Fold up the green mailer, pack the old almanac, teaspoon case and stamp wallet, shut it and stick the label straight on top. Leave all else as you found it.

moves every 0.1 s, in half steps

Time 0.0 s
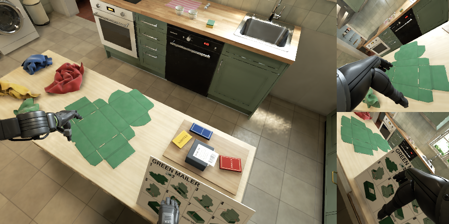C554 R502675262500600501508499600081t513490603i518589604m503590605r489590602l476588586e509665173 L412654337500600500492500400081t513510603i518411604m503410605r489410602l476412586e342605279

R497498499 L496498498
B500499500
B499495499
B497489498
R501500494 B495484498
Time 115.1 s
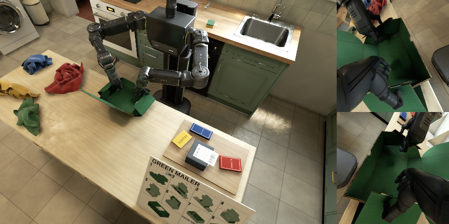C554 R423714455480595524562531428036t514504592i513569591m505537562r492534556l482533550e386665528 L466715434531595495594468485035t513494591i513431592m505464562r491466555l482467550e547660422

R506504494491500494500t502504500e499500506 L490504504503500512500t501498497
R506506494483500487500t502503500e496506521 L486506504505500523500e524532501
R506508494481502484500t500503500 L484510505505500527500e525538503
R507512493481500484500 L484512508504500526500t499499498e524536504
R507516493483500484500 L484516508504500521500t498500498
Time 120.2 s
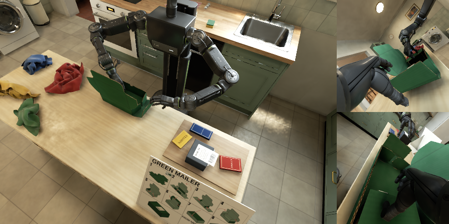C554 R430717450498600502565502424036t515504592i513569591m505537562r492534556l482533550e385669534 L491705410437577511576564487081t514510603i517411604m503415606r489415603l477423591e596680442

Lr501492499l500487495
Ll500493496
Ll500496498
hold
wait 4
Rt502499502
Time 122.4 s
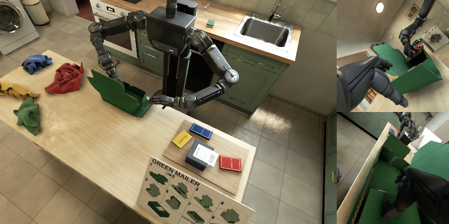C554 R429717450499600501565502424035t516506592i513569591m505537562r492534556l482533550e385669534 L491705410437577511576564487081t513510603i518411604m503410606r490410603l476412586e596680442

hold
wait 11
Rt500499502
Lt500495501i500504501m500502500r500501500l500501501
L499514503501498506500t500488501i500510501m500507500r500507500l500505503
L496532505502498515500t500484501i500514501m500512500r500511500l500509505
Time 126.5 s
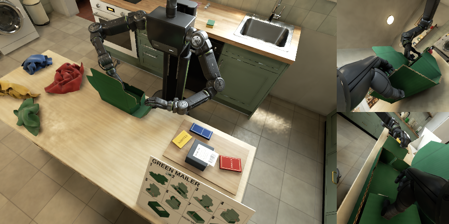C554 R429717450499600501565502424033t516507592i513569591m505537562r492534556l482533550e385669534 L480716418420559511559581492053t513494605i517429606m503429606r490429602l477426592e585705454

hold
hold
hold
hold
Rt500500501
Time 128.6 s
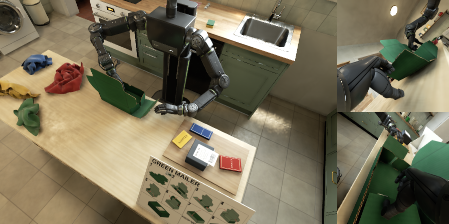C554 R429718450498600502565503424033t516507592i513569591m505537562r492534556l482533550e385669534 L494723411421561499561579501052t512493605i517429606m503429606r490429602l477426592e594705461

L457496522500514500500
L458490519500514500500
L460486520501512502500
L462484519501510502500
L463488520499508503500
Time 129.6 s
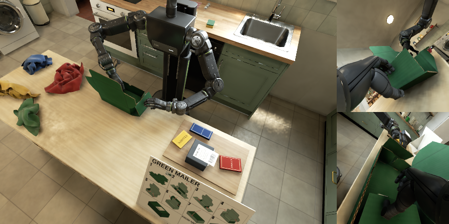C554 R429717450498600502565503424033t516507592i513569591m505537562r492534556l482533550e385669534 L478719419420559510559581493052t512493605i518429605m503429606r490429602l477426592e584707455

L497500502
hold
hold
L489504505
L479506508
Rt500500502 L471506511
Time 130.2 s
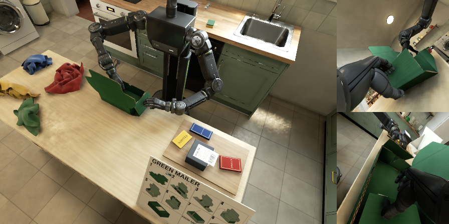C554 R429717450498600502565503424033t516507592i513569591m505537562r492534556l482533550e385669534 L476720420420559510559581493053t512493605i518428605m503429606r490429602l477426592e583708455

L471504511
L472502512i499500501
L473502514
L480500510
Li500502500
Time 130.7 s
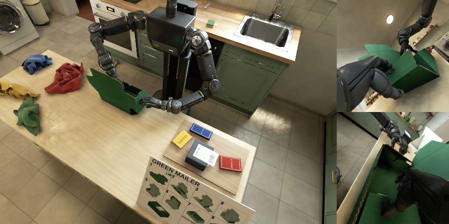C554 R429718450498600502565503424033t516507592i513569591m505537562r492534556l482533550e385669534 L470720422420559510559581493054t512493605i518426606m503429606r490429602l477426592e579710455

hold
Li500503500
hold
L498500501t500498500m500503500r500503500l500502500
Rt499500503 L491492505498506497500t500496500i500504500l500504500
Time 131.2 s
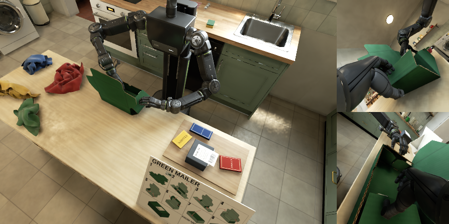C554 R429718450498600502565503424033t516507592i513569591m505537562r492534556l482533550e385669534 L470720422420559510559581492051t512493605i518428606m503430606r490430602l477428592e579710455

L484482508499512494500m500503500
L477476512498518489500i500504500
L475476513498520485500t500494499m500503499
L473480517495520480500t501486498i500506499m500505499r500506500l500505500
L469486519492520475500t501484498i500508499m500505499e475454445
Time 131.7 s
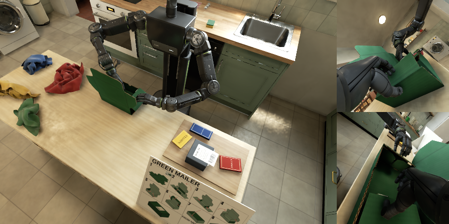C554 R429717450498600502565503424033t516507592i513569591m505537562r492534556l482533550e385669534 L465716425429568519565574482038t512485604i517434605m503435605r490434602l477433592e575704447

L473490517489518471500t501490499i500504500m500503500
L475496513489516467500t501496500i500503500m500504500r500506500l500506500
L480498510488512465500t500498500i500503500m500505500r500506500l500506500
L483500510485510464500t500499500l500506500
L483502510485510464500t500501500i500501500r500504500
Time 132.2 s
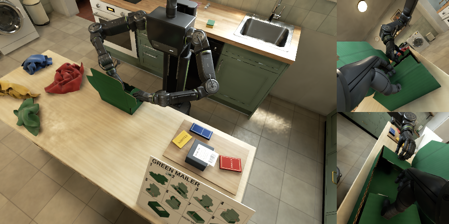C554 R429717450498600502564503424033t516507592i513569591m505537562r492534556l482533550e385669534 L461716428451585519579553468028t513479604i517439605m503439605r490442602l477441592e569693436

L485502509486508466500l500502500
Rt499500502 L490502506491506477500l500502500
L495502503495502489500
Lt500501500
Rt498500503
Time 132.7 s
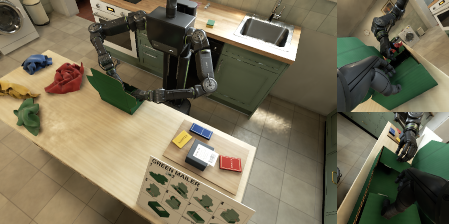C554 R429718450498600502565503424033t516508592i513569591m505537562r492534556l482533550e385669534 L459716429463591516584540464029t513481604i517439605m503440605r490444602l477443592e565688431

hold
R497510502 Li500499500
R491496505
R483478510 Lt500503500i500498500m500496500r500492500l500491500
R462462519491498494500 Lt500507500i500494500m500490500r500488500l500487500
R455458523489498490500t499499500 Lm500489501r500490500
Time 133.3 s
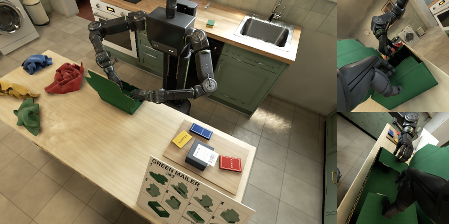C554 R425713452500600500565500424033t515508594i513569591m505537562r492534556l482533550e384668537 L459716428463591516584540464039t512486604i517435605m503434604r490436602l477434592e565688431

R468472517490498492500 Lm500491501r500494500
R487488510495500496500
Rt500499499
Lm500502500
Rt500499499 Lm500504500
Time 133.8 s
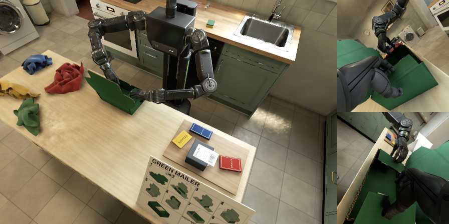C554 R422711453503600497565496424034t514507593i513569591m505537562r492534556l482533550e384667542 L459716429463591516584541464046t512489604i518432605m503428605r490432602l477431592e565688431

R501498502 L501498502
R491486508t501500499 Lm500504500
R474470516496500498500 Lm500504500
R452462525489498490500 Lm500504499
R430462531480496482500t501500500 Lm500505499
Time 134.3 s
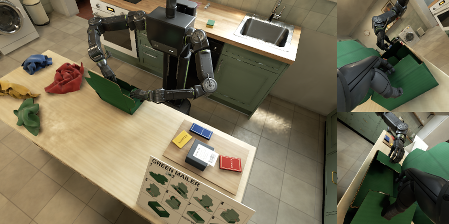C554 R417706456506600493565491425034t515507592i513569591m505537562r492534556l482533550e383665546 L459716429463591516584541464045t512489604i517432605m503431605r490432602l477431592e565688431

R414466536474496476500
R408468538470496474500t499501501 Lm501504500
R408476538470498474500t497501501
R412486540470500474500t497502499
R416500542470502474500t498502498
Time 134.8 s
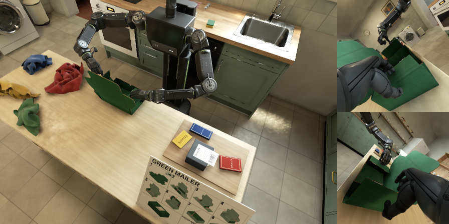C554 R397700463526592472562461432032t513508592i513569591m505537562r492534556l482533550e384663561 L459716429463591516584541464044t512489604i517432605m504433605r490432602l477431592e565688431

R420512545469502472500
R421522546467504473500
R425528546468504475500
R445524536477504481500 Lm500502500
R472514519
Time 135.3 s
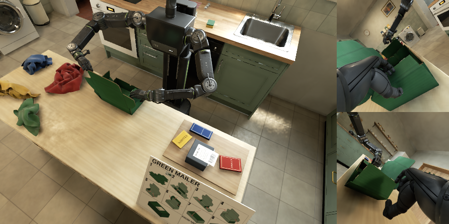C554 R381704472541577452551437442031t512509591i513569591m505537562r492534556l482533550e386666566 L459716429463591516584541464044t512489604i517432605m504433605r490432602l477431592e565688431

R493504507
R503500501500500500500
hold
Lm499501500
Rt501500501i500501502m500500501
Rt502496508i501507509m500501513r500499505l500500502
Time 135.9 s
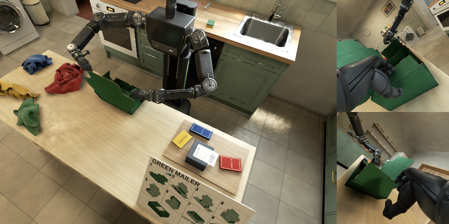C554 R380705472542577451550436442031t513509591i513570592m505537562r492534556l482533550e386667566 L459716429463591516584541464044t512489604i517432605m503433605r490432602l477431592e565688431

R503498501t502489512i502514513m499513531r499504527l501498514
Rt499484510i503517509m498540539r498529545l498512535
Rt499486505i504509504m499550528r497549539l494541537
Rt500492501m500534512r499548520l492553521
Rt500497500i502501500m500517501r501527504l496543502 Lm501500500
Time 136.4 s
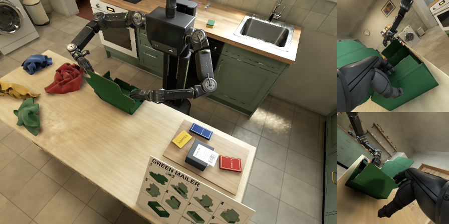C554 R380705472542577451550436442081t514492603i517587605m504583605r489580604l476575591e386667566 L459716429463591516584541464044t512489604i517432605m503433605r490432602l477431592e565688431

Rt499498500m500508500r501513499l500519495
Rt499498500r500508498l501506497
Rl500503499
Rl500501500
Rt500501500i500498501m500499500r500499500l500501500
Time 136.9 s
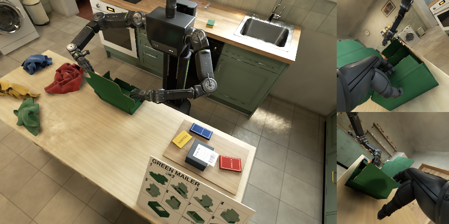C554 R380705472542577451550436442081t513489603i517589604m503589605r490590602l476587586e386667566 L459716429463591516584541464044t512489604i517432605m504433605r490432602l477431592e565688431

R512506497495500496500t500506501i500490501m500494500r500493500l500496502e503522498 Lm499500500
R525518494489500490500t500511501i500485501m500488500r500487500l500492504e511548498
R534530491482498485500t500515501m500488500r500488500l500492504e517566497
R537532491481500484500t500512500i500497500m500489500r500489500l500493503e521570496
R539534490481500484500t500505500i500497500m500495500r500495500l500497501e522568494
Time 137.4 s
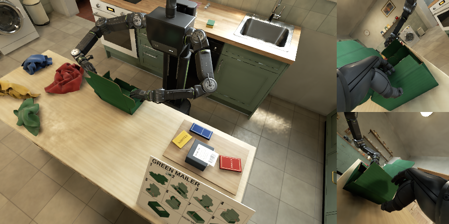C554 R386709470548567444544426449057t513505604i517575605m503575605r490574602l476577591e388676566 L459716429463591516584541464044t512489604i517432605m503433605r490432602l477431592e565688431

R539534488481500484500i500499500m500499500r500496500l500496501e524566490
R543534478485500488500t500508500i500495500m500499500e526568484
R547534469490500492500t500502500i500498500m500498500e530568479
R550526467t500507500i500497500e528562481 Lm501500500
R551516469t500497500i500501500e526550484
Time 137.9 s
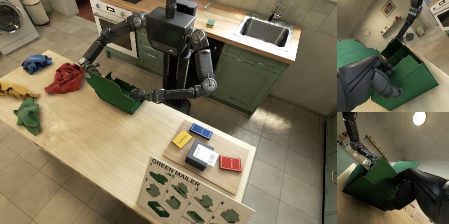C554 R395716465553559439538419456049t513510605i517571605m504572605r490572602l476574592e394691563 L459716429463591516584541464044t512489604i517432605m503433605r490432602l477431592e565688431

R540508478e517532490
R523502488
R510500496
hold
Lm500500501
Ri501498500
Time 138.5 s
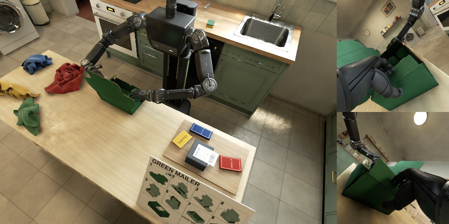C554 R400717462553558439538419456053t513507605i517573605m504572605r490572602l476574592e396695562 L459716429463591516584541464044t512489604i517432605m504432605r490432602l477431592e565688431

hold
hold
R504500500
hold
Ri500498500
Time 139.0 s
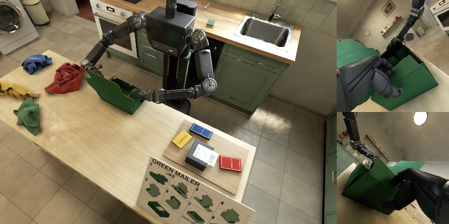C554 R400717462553558439538419456053t513507605i518572605m504572605r490572602l476574592e396695562 L459716429463591516584541464044t512489604i517432605m504432606r490432602l477431592e565688431

hold
hold
R515492493507490507500t500503500i500495500m500496500r500496500l501495500e496498486
R527486486513482513500t500504500i500497500m500499500e490494476
R535484481520478521500t501516498i500492499m500496499l500497500e483484468 Lm499500500
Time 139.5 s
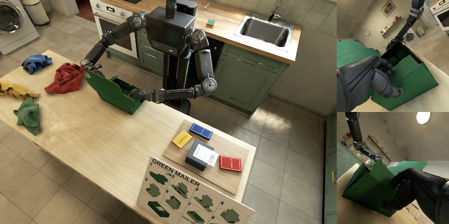C554 R402716461554562444543422455048t513509605i518570605m504570606r490569602l477570592e396694560 L459716429463591516584541464044t512489604i517432605m504432606r490432602l477431592e565688431

R537486480525478525500t502528494i499486498m500492498
R538490481527478528500t502528493i499484498m500490498
R534492484526480531500t499489502i500503501m500501501
R528496485525484534500t498478504i501510502
R525500487526488535500t499475503i501513501m500505501e480466468 L501500502499500498500
